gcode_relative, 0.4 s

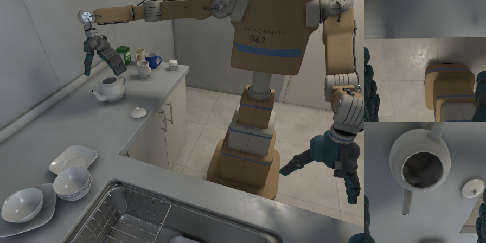R 348 -793 185, 12 16 -98, -18 97 14, 156, tips 0 -103 176, 43 101 179, 14 101 179, -14 101 179, -43 101 179. L 653 241 116, 0 0 -100, 0 -100 0, 156, tips 0 97 180, 43 -93 183, 14 -93 183, -14 -93 183, -43 -93 183. Camera 1226 23 738, -71 -30 -63, -37 93 -4

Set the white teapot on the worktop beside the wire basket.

T1 G91 G1 X-5.5 Y-18.1 Z-4.7 A-0.2 B-0.2 C0.4 S156.4
T2 G91 G1 X0.1 Y0.6 Z-0.2
